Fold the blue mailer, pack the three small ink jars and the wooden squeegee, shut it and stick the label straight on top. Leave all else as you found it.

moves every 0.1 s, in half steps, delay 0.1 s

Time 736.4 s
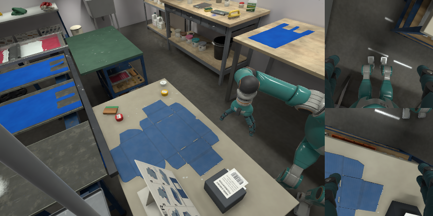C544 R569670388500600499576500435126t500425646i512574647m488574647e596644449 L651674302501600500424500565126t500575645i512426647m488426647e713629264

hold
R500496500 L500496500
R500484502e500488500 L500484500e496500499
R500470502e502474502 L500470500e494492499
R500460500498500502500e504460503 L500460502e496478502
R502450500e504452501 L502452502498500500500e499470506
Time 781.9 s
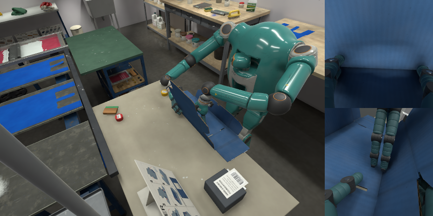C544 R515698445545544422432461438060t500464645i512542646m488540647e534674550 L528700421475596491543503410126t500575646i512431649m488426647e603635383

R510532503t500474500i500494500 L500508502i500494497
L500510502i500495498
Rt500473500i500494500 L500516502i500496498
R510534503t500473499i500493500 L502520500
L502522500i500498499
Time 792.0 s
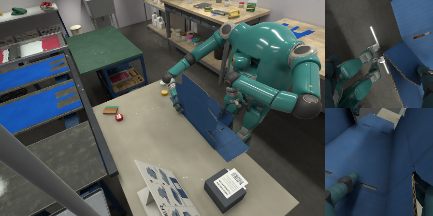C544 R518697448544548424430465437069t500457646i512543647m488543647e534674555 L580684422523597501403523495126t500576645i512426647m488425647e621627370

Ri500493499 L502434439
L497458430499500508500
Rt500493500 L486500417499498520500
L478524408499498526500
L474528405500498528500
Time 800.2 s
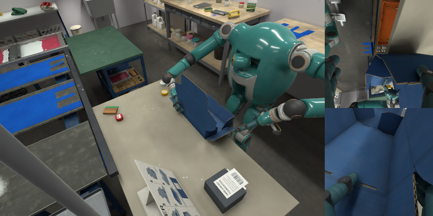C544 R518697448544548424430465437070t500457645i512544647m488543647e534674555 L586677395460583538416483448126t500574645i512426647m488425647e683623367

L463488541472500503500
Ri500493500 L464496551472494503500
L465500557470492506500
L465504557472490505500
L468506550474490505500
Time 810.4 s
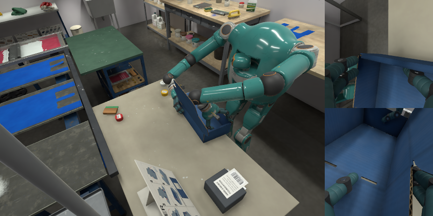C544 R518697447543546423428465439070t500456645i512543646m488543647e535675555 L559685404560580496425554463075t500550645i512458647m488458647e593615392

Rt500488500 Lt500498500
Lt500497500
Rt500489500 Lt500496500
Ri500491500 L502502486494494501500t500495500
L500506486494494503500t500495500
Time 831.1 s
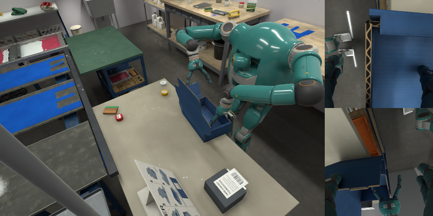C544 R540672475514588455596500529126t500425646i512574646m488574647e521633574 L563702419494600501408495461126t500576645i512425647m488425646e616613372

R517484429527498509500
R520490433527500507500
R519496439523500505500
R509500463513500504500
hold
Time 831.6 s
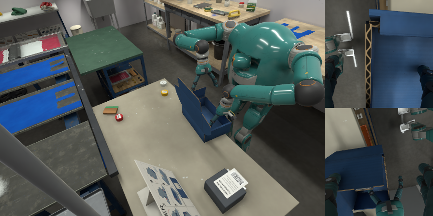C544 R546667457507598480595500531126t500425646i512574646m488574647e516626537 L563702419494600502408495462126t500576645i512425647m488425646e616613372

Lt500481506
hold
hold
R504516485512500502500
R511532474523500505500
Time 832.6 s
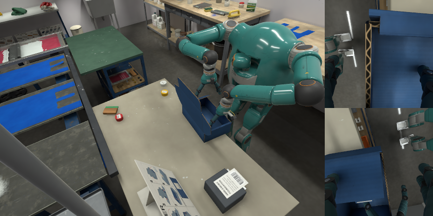C544 R550676451500600499595500530126t500422644i512574646m488574647e520627519 L563702419494600501408495461126t500576645i512425647m488425646e616613372

R505536475
R502540484501498496500t500504502
R500542488505498495500t500504502
R495544495513498492500
R492542501521498489500
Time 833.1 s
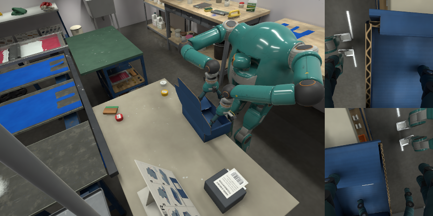C544 R551685447501600502595499530126t500425645i512574646m488574647e522631515 L563702419494600501408495461126t500576645i512425647m488425646e616613372

R487538512525498489500
R486530518525498489500
R488518514515500492500
R493508505t500502501
hold
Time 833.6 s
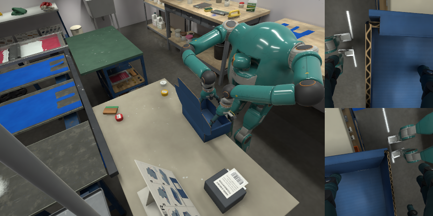C544 R550692450508598520594486531126t500426646i512574646m488574647e525635511 L563702419493600501408495462126t500576645i512425647m488425646e616613372

Rt500501501
R496504500
R495512505504500500500
R491518509508500501500
R488516516t500501500e499498504
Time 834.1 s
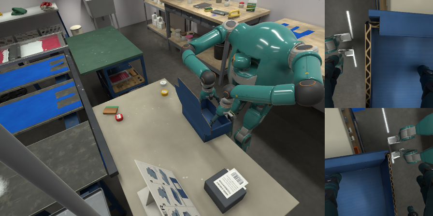C544 R550693450507597522594486532126t500425646i512574646m488574647e525635510 L563702419494600502408495462126t500576645i512425647m488425646e616613372

R485514522t500501500
R483508522t500501500
R483504524
R485502524
R485498522
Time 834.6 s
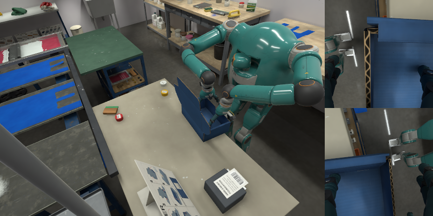C544 R549694453506597522593486535126t500424645i512574646m488574647e524634513 L562702420493600502407495463126t500576645i512425647m488425646e616614373

R486496520
R488494518
R488492518
R490492513
R491494509
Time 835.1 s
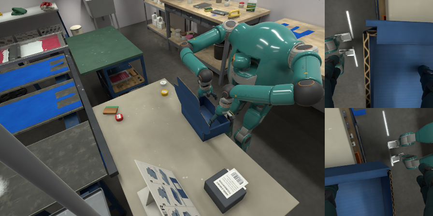C544 R547692457508597523593485534126t500425646i512574646m488574647e522633516 L562702420493600502407495464126t500576645i512425647m488425646e616614373

Lt500480507
hold
hold
R495492489500514504500
R494486470498520502500
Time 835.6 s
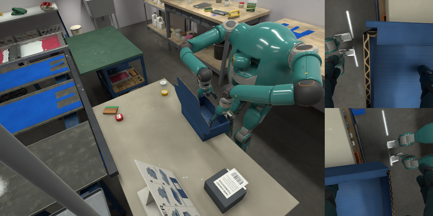C544 R547691456509597523593484532126t500426646i512574646m488574647e522633516 L562702420494600503407495464126t500576645i512425647m488425646e616614373

R496484468496518502500t500499499
R497484476494510503500
R494466487489502505500t500499500
R491450495485498508500t500499500
R490450497487498506500
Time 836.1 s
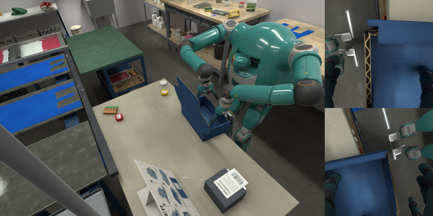C544 R546684452507599515596489526126t500425645i512574646m488574647e522630515 L562702420494600502407495464126t500577645i512425647m488425646e616614373

R490458497489498505500
R489476509489500505500 Lt500479506
R487492522487500506500
R487502522488500503500
R490506515492500503500
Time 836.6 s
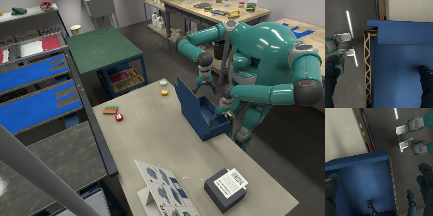C544 R543676455501600501596499528126t500425645i512574646m488574647e518626526 L562702420494600502407495464126t500577645i512425647m488425646e616614373

R495518505
R498524500
R498518496
Lt500478507
hold
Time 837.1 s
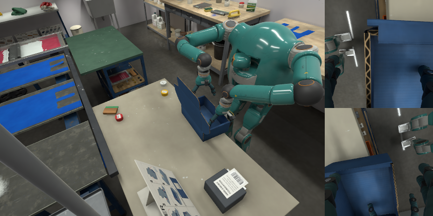C544 R542679456500600500596500528126t500425645i512574646m488574647e518628528 L562702420493600502407495464126t500577645i512425647m488425646e616614373

hold
hold
Lt500477507
R500502496
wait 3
R498504496
R498510498 Lt500476507
R500516498
R500516498
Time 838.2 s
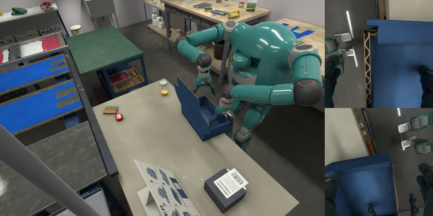C544 R543680456500600500596500528126t500425645i512574646m488574647e518629527 L562702420493600502407495464126t500577645i512425647m488425646e616614373

R502518498
R500518500
R498516500t500503501
Rt500504502 L515540490t500475507
R496516499t500505502
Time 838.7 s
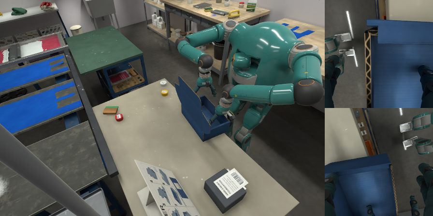C544 R544682456498600499596502528126t500422644i512574646m488574647e518629528 L562702420493600502407495464126t500577645i512425647m488425646e616614373

Rt500506503
R496516499
Rt500507503
Rt500508504
Lt500474507
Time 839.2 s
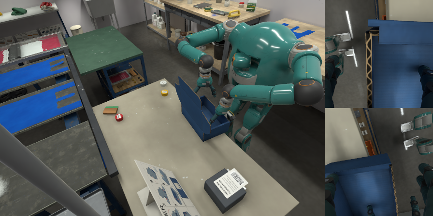C544 R544682456497600498596503528126t500422644i512574646m488574647e518630527 L562702420493600502407494464126t500577645i512425647m488425646e616614373

Rt500509504
hold
Rt500509503i500499500m500499500
R498498500t500513501i500490500m500491500
R500474502505502491500t500514501i500488500m500488500 Lt500474507
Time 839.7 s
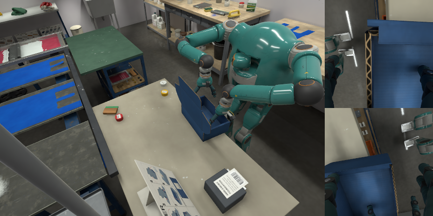C544 R543682456497600498596504528126t500423645i512574646m488573647e518629527 L562702420493600502407494464126t500576645i512425647m488425646e616614373

R500458502505504491500t500512500i500489500m500489500
R496458500503504494500t500507499i500489499m500490499 L515538492
R490470503502512488500t500506500i500489500m500489500
R485480506503524477500t500506500i500488500m500489500
R477486511504534469500t500506500i500487500m500488500
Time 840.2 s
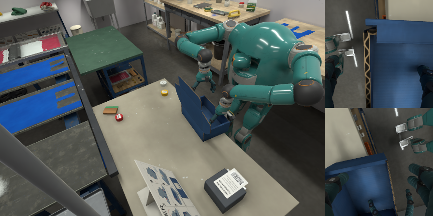C544 R543672458506600501598494520096t500441646i512554646m488554647e517626529 L562702420493600502407494464126t500576645i512425647m488425646e616614373

R474486515503540463500t500507500i500488500m500489500
R474484517503542463500t500508500i500488500m500489500
R474484515503542463500t500508500i500488500m500488500
R474484515503542463500t500509500i500488500m500488500
R474486515503542463500t500509500i500495500m500489500
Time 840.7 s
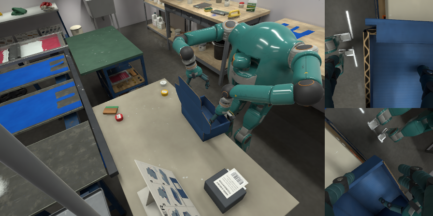C544 R538668462535594497593465486071t500450646i512539647m488540647e516629538 L562702420493600502407494464126t500576645i512425647m488425646e616614373

R476486517503542463500t500509500i500495500m500495500 Lt500475507
R476486517505542463500t500510500i500496500m500496500
R474486517505542463500t500511500e502510546
R474486517503542461500t500504499i500496499m500495499
R476486519503542463500t500512497i500489498m500489498
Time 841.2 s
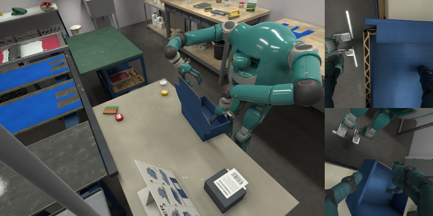C544 R532662468563575478558437448046t500466646i512529647m488529647e517633553 L562702420493600502407494464126t500576645i512425647m488425646e616614373

R476486517503540463500t500505499i500497500m500497500
R475484513503542463500t500512498i500494499m500494499
R473484507503542463500t500498501i500506501m500506501 Lt500476507
R465482496503540461500i500505501
R455480481505540461500
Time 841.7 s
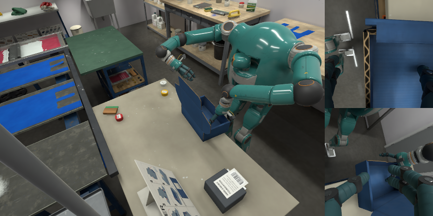C544 R526656471571552453508427432033t500474644i512525646m488524646e519638565 L562702420493600502407494464126t500576645i512425647m488425646e616614373

R450478472505540461500e503502506
R452476468505540461500
R452476468505542463500
R452478468505542463500e507524505
R452476470505540461500e508536503
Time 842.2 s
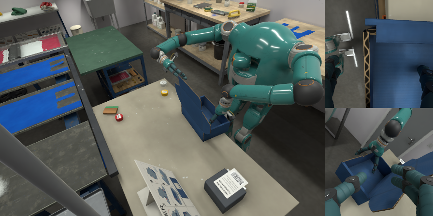C544 R514649464564532431461436434041t500471645i512528647m488529647e520639566 L562702420493600502407494464126t500576645i512425647m488425646e616614373

R454478470503540461500e506530503
R465484460503530475500e501514494
R481492446500514498500e495502472
R494500452499504506500
R497504476
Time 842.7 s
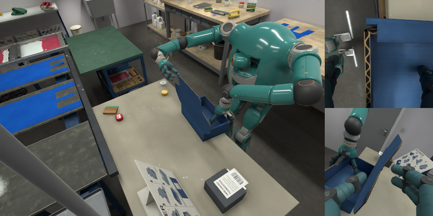C544 R505643452547521415430450449041t500471645i512528647m488529647e520644562 L562702420493600502407494464126t500576645i512425647m488425646e616614373

hold
hold
hold
hold
R508502469 Lt500476507
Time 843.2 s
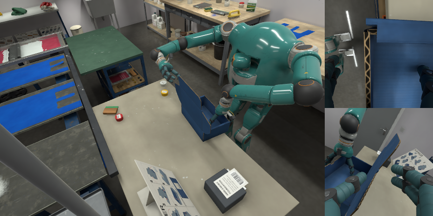C544 R505644451547522414430449449041t500471645i512528647m488529647e520644561 L562702420493600502407494464126t500576645i512425647m488425646e616614373

R517500441498500500500
R520500437
R514500448498498502500
R506500469498498512500
R502498488497500523500
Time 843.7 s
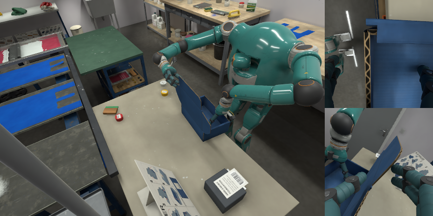C544 R510643439547522415434445449041t500471645i512528647m488529647e519645552 L562702420493600502407494464126t500576645i512425647m488425646e616614373

R500496496496500529500e497484510
R500496496494498533500
R499498494494498535500
R500498496495498537500
R500496496495498537500
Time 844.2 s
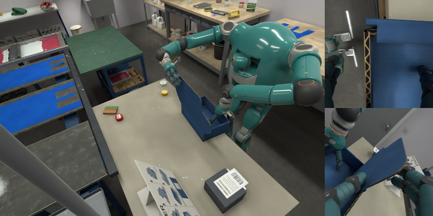C544 R510642438540530414455424453041t500471645i512528647m488529647e518641554 L562702420493600502407494464126t500576645i512425647m488425646e616614373

R500496496494498535500
R503498496492494535500
R506500497492492535500
R506502497492492533500i500501500e499494508
R506502497492490533500t500501500
